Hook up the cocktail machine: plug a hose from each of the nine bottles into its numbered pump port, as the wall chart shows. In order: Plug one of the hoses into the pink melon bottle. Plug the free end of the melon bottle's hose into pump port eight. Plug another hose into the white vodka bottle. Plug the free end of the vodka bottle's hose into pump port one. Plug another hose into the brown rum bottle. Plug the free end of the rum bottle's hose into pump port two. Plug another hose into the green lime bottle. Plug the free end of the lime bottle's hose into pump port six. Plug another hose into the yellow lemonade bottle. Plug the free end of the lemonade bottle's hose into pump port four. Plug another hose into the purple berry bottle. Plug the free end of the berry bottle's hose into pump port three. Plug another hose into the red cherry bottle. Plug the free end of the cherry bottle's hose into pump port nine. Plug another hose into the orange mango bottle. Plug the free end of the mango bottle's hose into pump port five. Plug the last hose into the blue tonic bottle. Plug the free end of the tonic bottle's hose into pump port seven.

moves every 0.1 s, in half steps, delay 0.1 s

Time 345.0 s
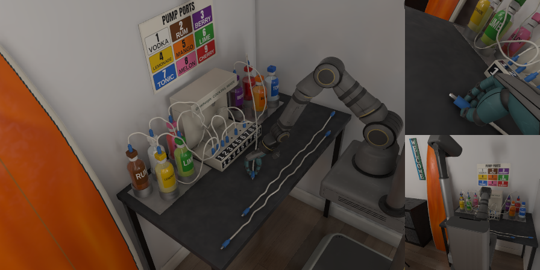C538 R524760517495598478402500522008t513527604i519549605m505547605e592648514

R500464502e522478496
R500472502e515484495
Re507490494
hold
hold
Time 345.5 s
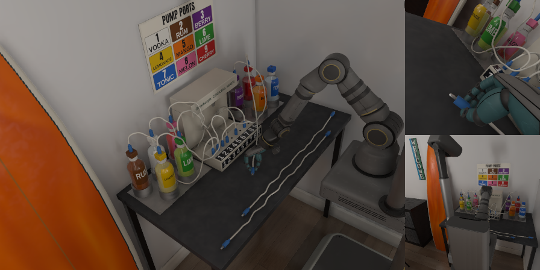C538 R524755517495598478402500522008t513527604i519549605m505547605e594645514

hold
R500490500
R500478502503498504500
R500446512513492512500
R503414526523484522500
R501388545537474533500
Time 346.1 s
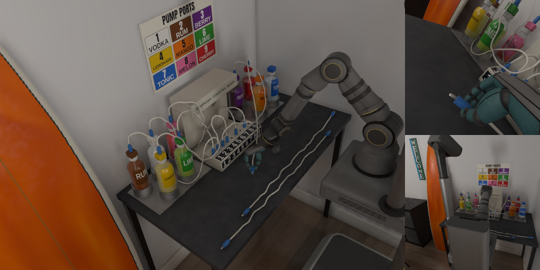C538 R524751517493598481402497520008t513527604i519549605m505547605e597641511

R502376561547464541500
R501376575554458546500
R501382584560454547500t501516495i499491497
R500392590564452546500t502518494i499490497m499492496
R499402594568450543500t502520493i498489496m499491495
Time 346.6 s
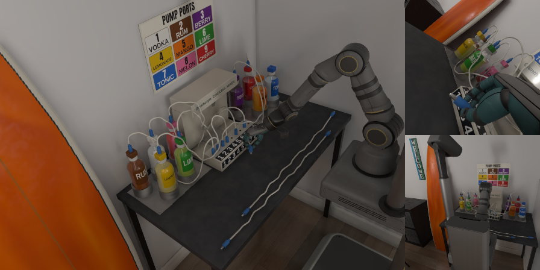C538 R523729530468595507405469491008t513527604i520549605m505547605e608633506

R499410594571448539500t502521492m499490495
R499416594574448534500m500490495
R498422592577448527500
R498430590580448521500
R498438590582448512500
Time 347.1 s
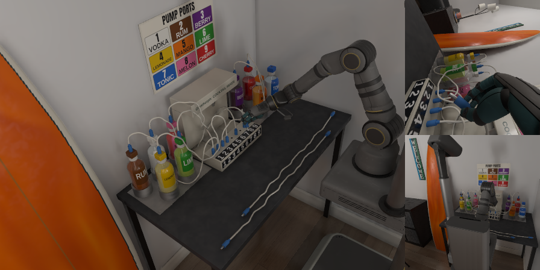C538 R522712548441574531425464444008t513527604i519549606m505546605e610634509

R500446590584448501500
R500456590582448490500
R502470589578450474500
R503486587569452459500
R507502586558454445500
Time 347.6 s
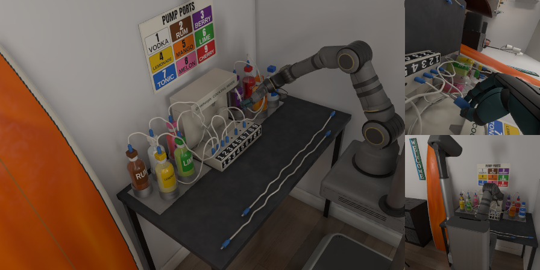C538 R521702565429556543451504413008t513527604i519549606m505546605e607637514

R513524585542458436500
R519546584525464434500
R526576580508472458500
R531600573494480493500t502518494i499490496m499491496
R534610558484490534500t501515495i499491497m499493497
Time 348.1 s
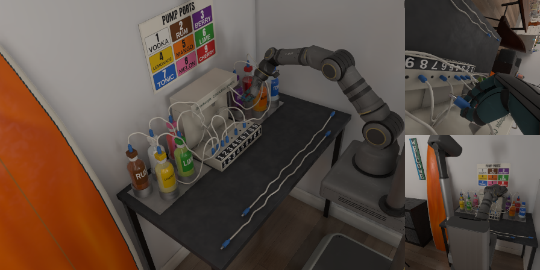C538 R524710580440570539482536408008t513527604i520549606m505546605e597651524

R531606543480500563500
R526590525478510582500
R519574514479518588500
R513556505483524585500t502517494i498490497m500491496
R509540502487524576500t502519493i498489496m500490495
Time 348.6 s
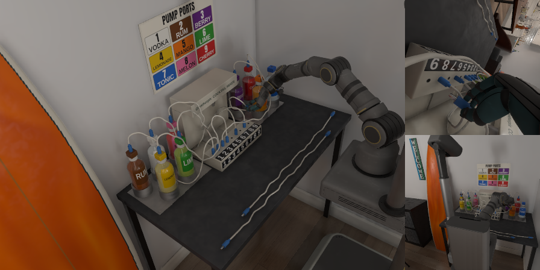C538 R528727587416545532471513405008t513527604i520549606m505547605e606662538

R506524501491522557500t502521492m499489495
R504514501495516538500t502519494m499491496
R502506500498508521500t501516495i498491497m499492496
hold
hold
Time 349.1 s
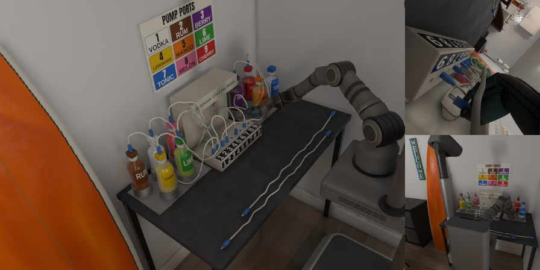C538 R529731587410519540459497409008t513527605i521548606m506546606e611668542

hold
hold
R500508500
R500518500
R500532498
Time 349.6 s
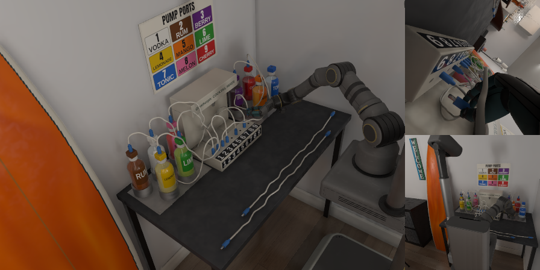C538 R529732587410518540459497409008t512527605i521548606m506546606e611669543

R500542498
R500546498
R500542498
R502534498
R502524498
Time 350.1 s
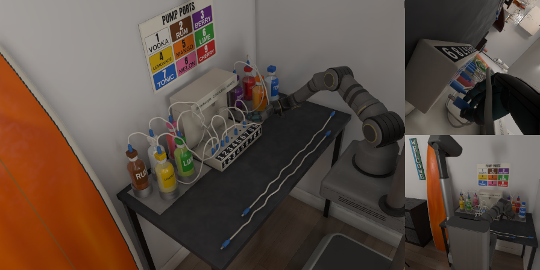C538 R529739587410518540459497409008t512527605i521548606m506546606e610674544

R502516500496500503500
R502512502493500507500
R503508504
hold
R502504502t502519493i498490496m499491495
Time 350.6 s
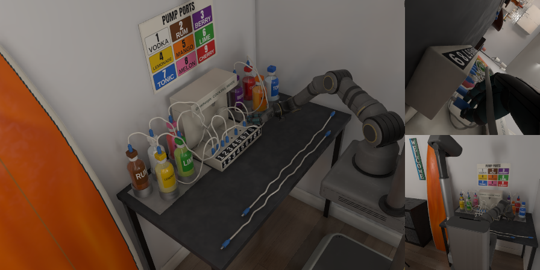C538 R529741587410516539459493409008t512527605i521548606m506546606e610678545

Rt503521493i497489496m499490495
Rt503523491m499489494
Ri497489495
Ri498488495
R500510502498500500500
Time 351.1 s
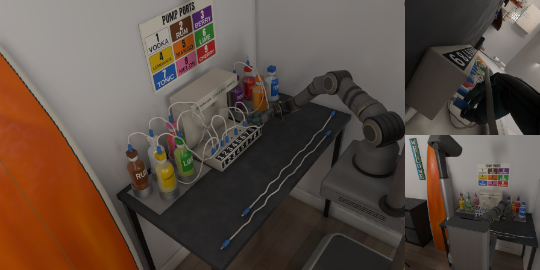C538 R529742587409516539459493409007t512527605i520547606m506546605e610678545

R501518504494500501500
R502526508490502502500
R504534509486502503500
R504534509486502503500
R504538509486500503500
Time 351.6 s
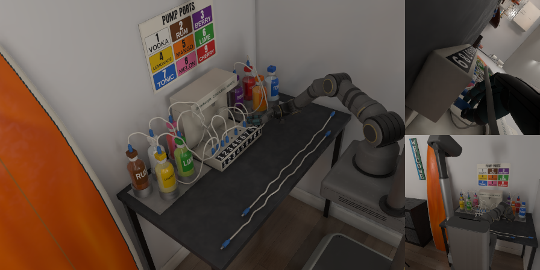C538 R529743587409515539459486410007t510527604i521547606m506547606e610682546

hold
hold
R502526508
hold
hold
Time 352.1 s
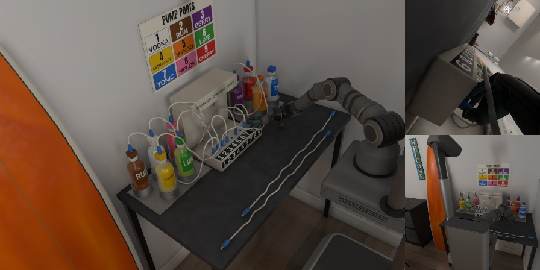C538 R529745587408515537460482410007t509529604i521548606m506548606e610686546

R502524508499502494500
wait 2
R501516506505502493500
R501508504508502490500
R500502500512502489500
R500496498514502489500
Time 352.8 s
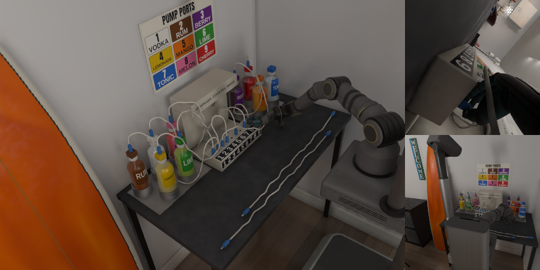C538 R529745587409516538459485410007t510528604i521548606m506548606e610684546

R500494498
R500494500t504521492
Rt503515495i498493497m498493497
Rt502504499i499501499m499502499
Rt501496500i499507500m499508500
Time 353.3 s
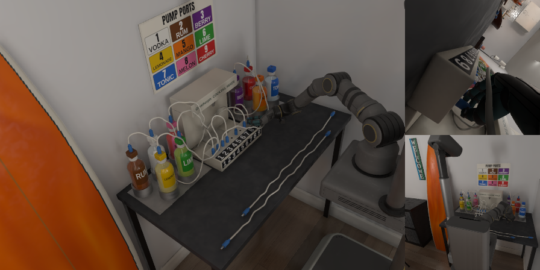C538 R529744587410517540458491410009t512527605i521549606m506548606e610680545

Rt501495500i500507500m500509500
Rt500494500i499507500m500507500
Rt500497500i499503500m500503500
hold
Ri500499500
hold
Rt500499500i500501500m500501500
R505498497
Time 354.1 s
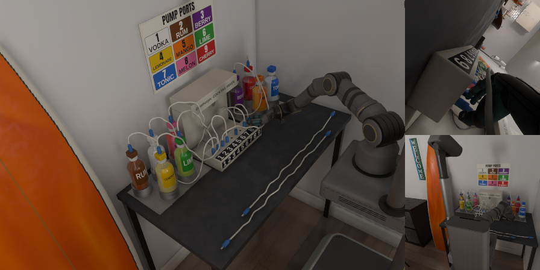C538 R529744587410517540458491410022t513522604i520556606m506557605e610680545

R515494493e515488503
R540488484
R568480472
R596470460
R616464450
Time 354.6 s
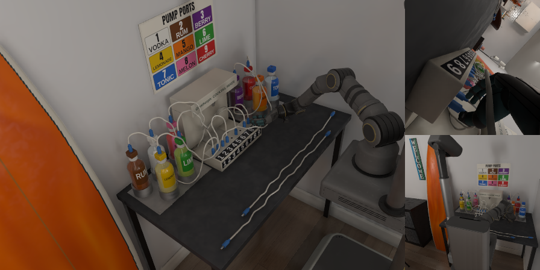C538 R539741583410517540458491410024t513521604i520558606m506557605e615673545

R632458445
R642454445495502497500
R652452455482512491500
R659456468469524486500
R655466487451538481500
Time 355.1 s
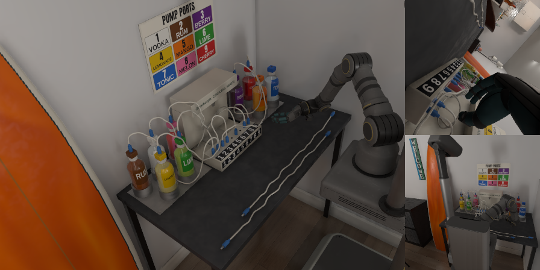C538 R563734575413523543453487412024t513521604i520558606m506557605e627656540

R646478505442548477500
R633490524434556477500
R624496538432560477500
R616500548432562479500
R612502557433564481500
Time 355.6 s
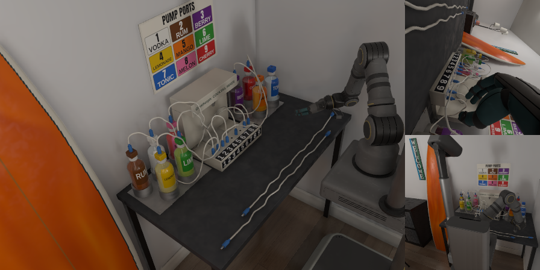C538 R589732579436554554424467443024t513521604i520558606m506557605e634645532

R608502562436564484500
R605502566436566486500
R602502569438566486500
R598502570438566484500
R593504567437566482500
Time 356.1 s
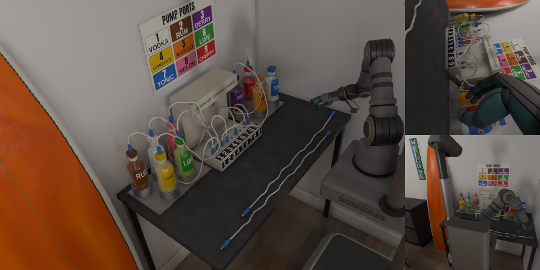C538 R610734591464581546407463494024t513521604i520558606m506557605e636642529

R587508566439566480500
R579516559440566477500
R570526555444564475500
R558542545448560474500
R544556536456552474500
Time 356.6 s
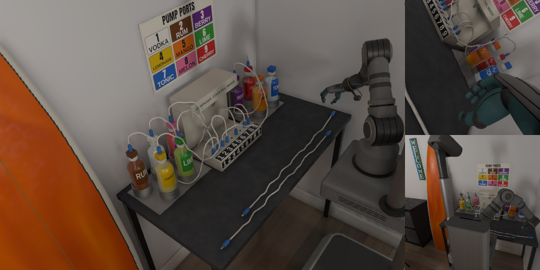C538 R626738601492598520411484544024t513521604i520558606m506557605e633643530

R527556523467538480500
R515546513481524486500
R505528505
hold
R500504500500502498500
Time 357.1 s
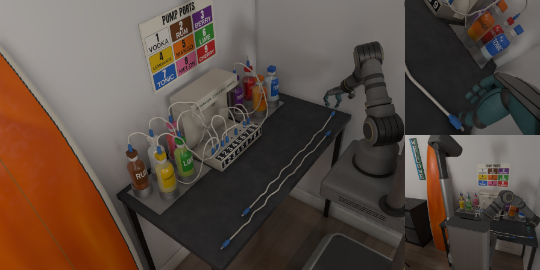C538 R630746604504600506420500560024t513521604i520558606m506557605e630647534

hold
R498500500
hold
R498502500
R501512504e509506506
R506524507
R511544514
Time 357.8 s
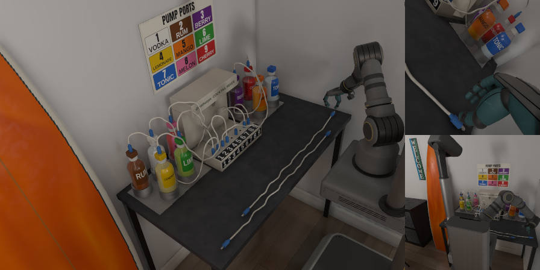C538 R630747604504600506420500560024t513521604i520558606m506557605e630648534

R514560518500502500500
R512570520
R512572518
R509560513
R504544507
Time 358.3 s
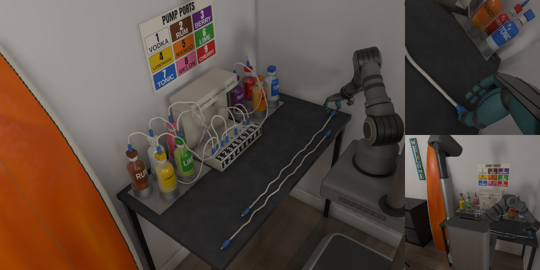C538 R633760608504600505420500560024t513521604i520558606m506557605e632657541

hold
hold
R500504500
hold
Rt500503500i500497500m500497500
Rt500505500i500495500m500495500
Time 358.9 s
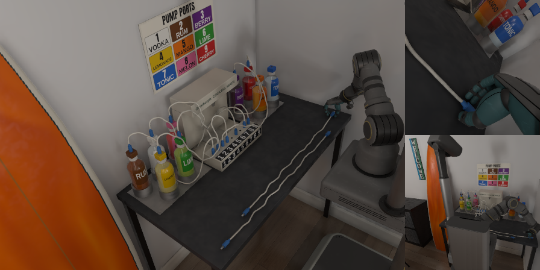C538 R633762608504600506420499560023t513522604i520557605m506557605e633659542

Rt500505500m500495500
Rt500505500i500494500m500495500
Rt500504500i500493500m500495500
Ri500492499m500497500
Rt500499500i500491499m500500499
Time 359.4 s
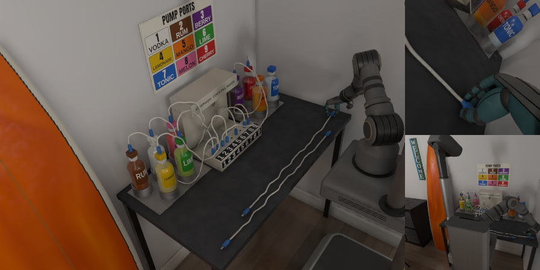C538 R633762608504600506420499560011t513527605i520550606m506551606e633659542

Ri500492499
Rt500502499i499497499m500498499
Rt501512497i499496498m499494498
Rt502519494i498493497m499491497
Rt502522492i498490496m499490496
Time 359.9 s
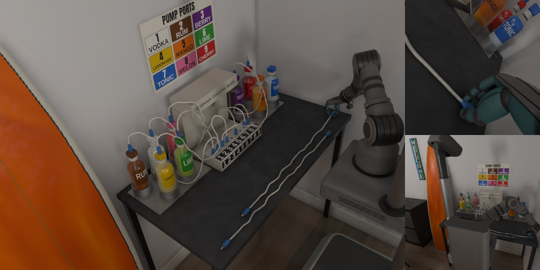C538 R633762608504600506420499560009t513528604i521548606m505550605e633659542

hold
R502498498
R502492498m500490496
R500482498i497489496
R500472500
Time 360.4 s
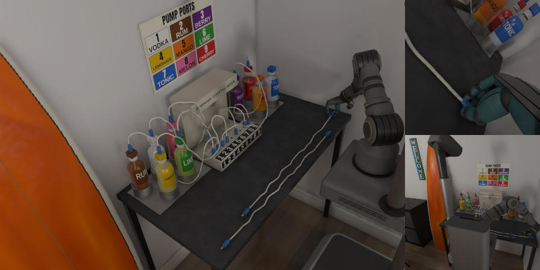C538 R633761608504600506420500560008t513528604i521547606m506550605e633658541

R498464500
R500464500
R500472500t502521492m499489495
hold
hold
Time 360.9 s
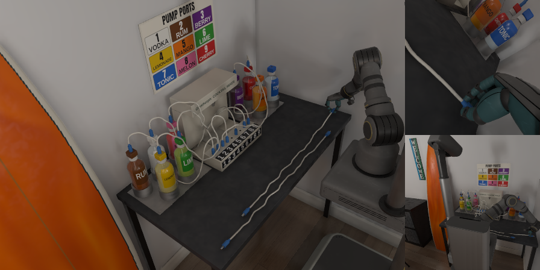C538 R633756608504600506420500560008t513528605i520547606m506550605e632655539

hold
R498498500
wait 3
R498492500
R496478503500502500500
R487446507501508506500
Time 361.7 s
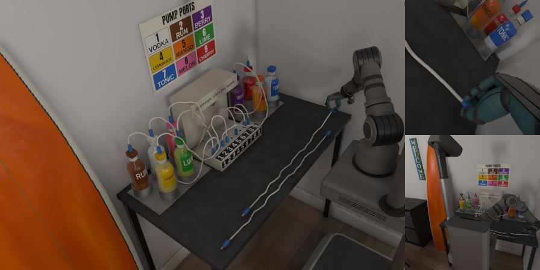C538 R633755608504600506420500561008t513528605i520547606m505550605e632654539

R474414513501518514500
R454386526501532526500
R435374533502544538500
R421374544504552550500
R414380548504554560500
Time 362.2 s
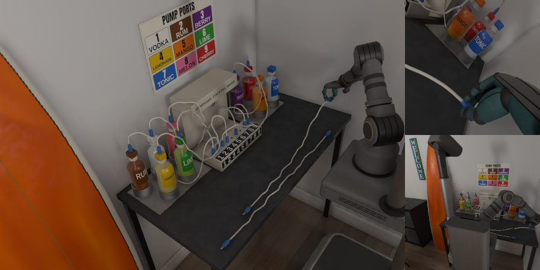C538 R624736612489599507435487575008t513528605i520547606m505550605e629645532

R410390551504552569500
R409396553502546573500
R405404554501540577500
R401408555500534582500
R396414552499528584500
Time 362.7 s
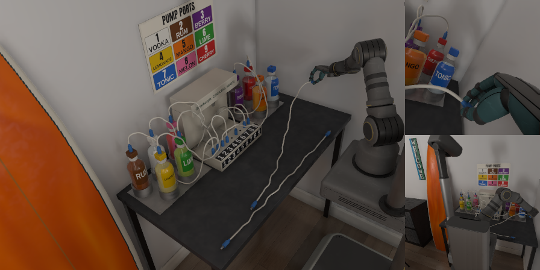C538 R605716622449584517472465589008t513528605i520547606m506550605e629642529

R391416546495524585500
R384418540488518584500
R374420534484514583500
R366424521477514580500
R355426511475514577500
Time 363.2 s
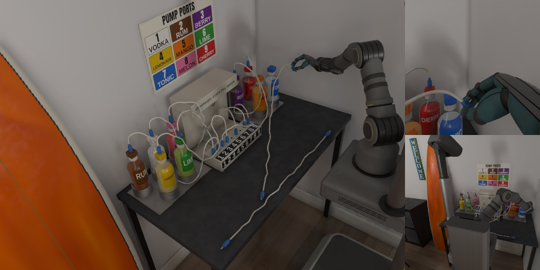C538 R582699630415549521503466594008t513528605i520547606m506550605e627645531

R348434496471514569500
R344442485470516563500
R352464475470516553500
R369486469474516544500
R407506474480512531500
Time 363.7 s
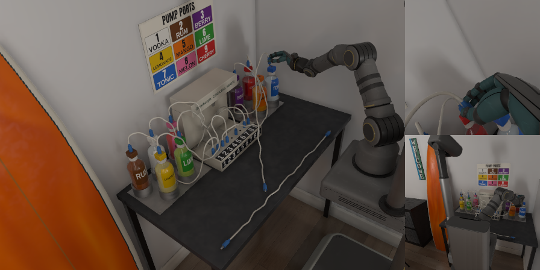C538 R554688628404516524522489597008t513528605i520547606m506550605e619645530

R445518482
R476516493
R491510498
hold
hold
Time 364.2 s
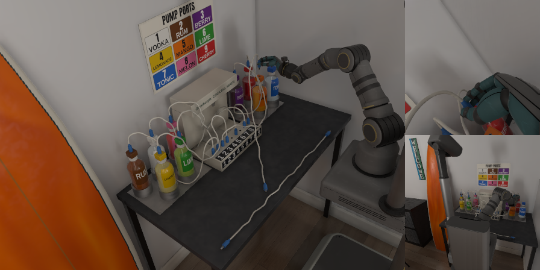C538 R547691625404510526526496596008t513528605i520547606m506550605e615646530

hold
R500506500
R502516498
R502528498
R501536496
R499538496
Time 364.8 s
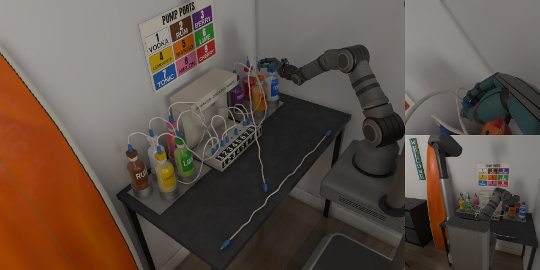C538 R547694625404510526526496596008t513528605i520547606m506550605e615647531

R499538496
R500530498
R500522500
R500516502496500501500
R500512502494500501500
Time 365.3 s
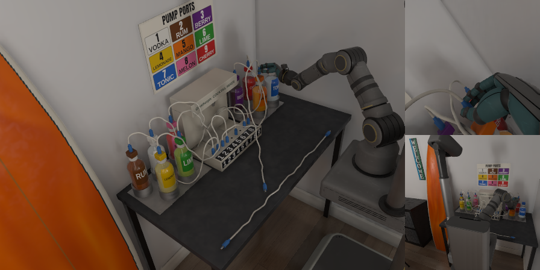C538 R547700625404510526526496596008t513528605i520547606m506550605e614650533

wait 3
R500504500498500500500
hold
hold
R500512500504500497500
R500520500511500496500
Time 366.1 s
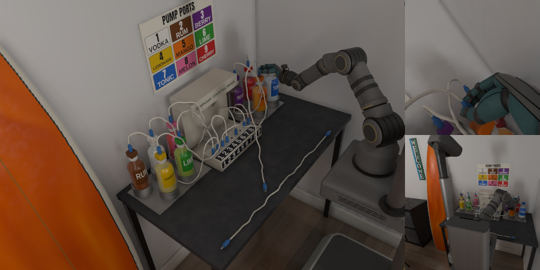C538 R547700625404510526526499596008t513528605i520547606m506550605e614650533

R498530498521500494500
R497536496527500491500
R495540497529500490500
R497540496527502491500
R498538498519502492500
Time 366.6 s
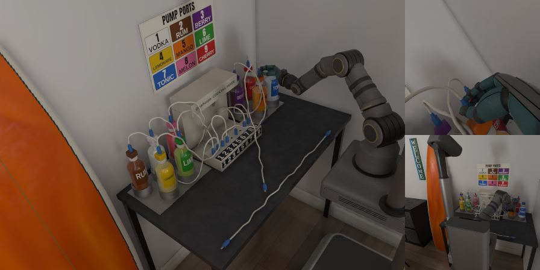C538 R547702624404509528526483595008t517530604i521550606m506550606e612655536

hold
hold
hold
hold
hold
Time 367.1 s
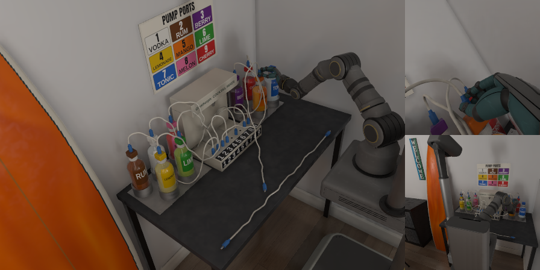C538 R547704624405508529527476593007t519533604i523553607m506551606e611657537

hold
R496512503485498499500
R497504505474498503500
R499498504464498505500
R499492504463500508500
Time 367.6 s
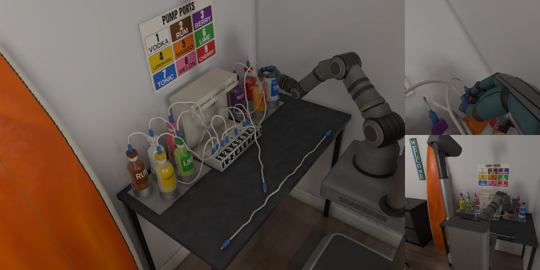C538 R547704624404509528526481595007t518532604i522552607m506551606e612655536

R499492504471500506500
R499492504t499514495i497490497m499490496
R500494502490500502500t501506498i499498499m500497499
Rt502501500i501502500m500501500
Rt502500500i501503500
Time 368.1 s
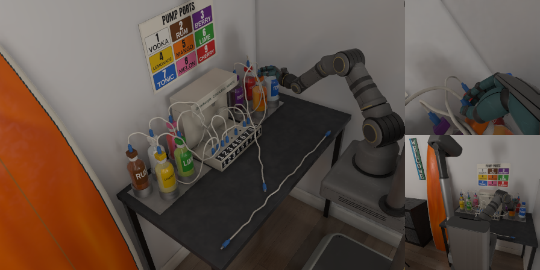C538 R547703625404510527526497596009t515529604i521550607m505552606e614652534

Rt502499499i500503500m500502499
Rt502499499i500503500m500502499
Rt501495500i500507500m500505500
Rt498493500i499505499m500504500
Rt496493500i499502499m500501500
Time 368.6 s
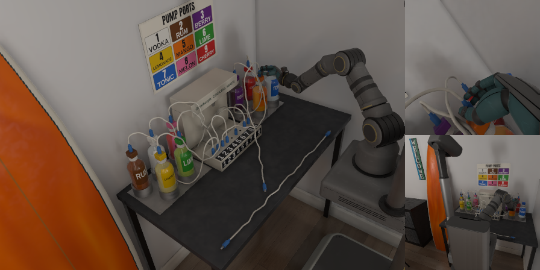C538 R547703625404510527526497596019t517525604i522557606m505557606e614651534

Rt497498500i499499499
hold
Ri499499500
Rt499499500i499501500m500501500
R504500499t499499500
R510498498
R527496492
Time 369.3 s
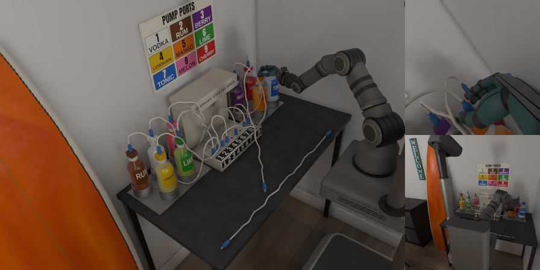C538 R547703625404510527526497596024t513521604i520558605m505557606e614651534

R548492486
R584480473
R619466462
R649454448502498500500
R667446438502496500500
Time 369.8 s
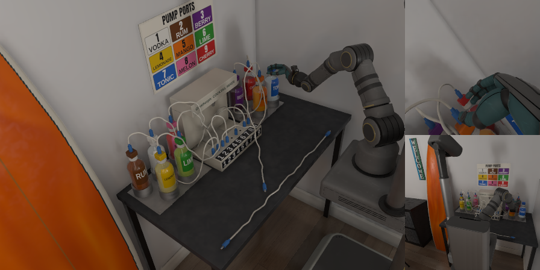C538 R563699620404510527527497596024t513521604i520558605m505558606e622644529

R674444424504492501500
R676448413506490501500
R667458395509484502500
R653470379513476502500
R618494358518464500500
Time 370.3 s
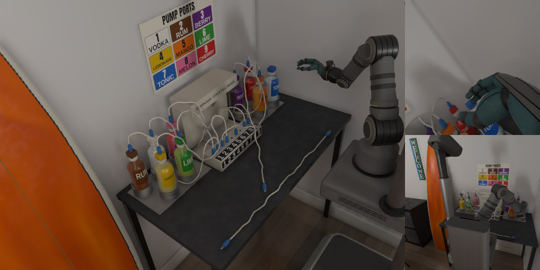C538 R595690604403509521521492598024t513521604i520558605m505558606e633633516

R577516344524454499500
R524540338530444496500
R478556341533438493500
R439568349535434491500
R415574360534434487500
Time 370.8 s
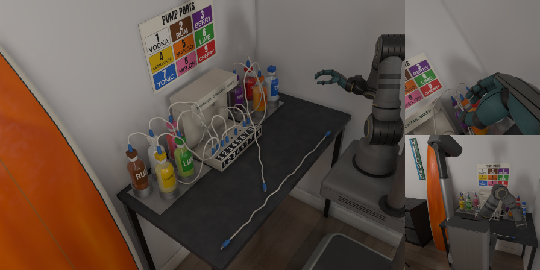C538 R601696574401511491488475596024t513521604i520558605m505558606e638633516

R396576368533434483500
R385576374533434481500
R377576378534434477500
R372574381533434473500
R370570383537436470500
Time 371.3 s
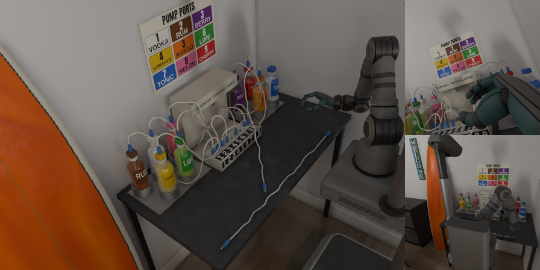C538 R581711549415528456447460575024t513521604i520558605m505558606e633638524

R370568383536438466500
R370564383540440463500
R372562381541442461500
R376558380547446458500
R380556379550452455500
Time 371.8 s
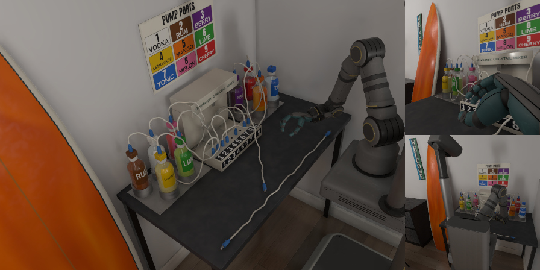C538 R557724526447558439416462538024t513521604i520558605m505558606e620637521

R386552382556460452500
R395552384559466449500
R404556391563476448500
R419560400565484450500
R437562421561494457500
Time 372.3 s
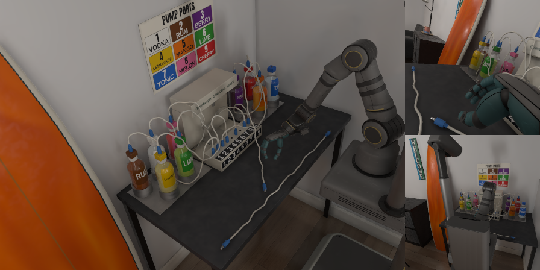C538 R539736505483590459402484507024t513521604i520558605m505558606e610633508

R458562443552498463500
R479552466536502474500
R492536481521502483500
R499520494
hold
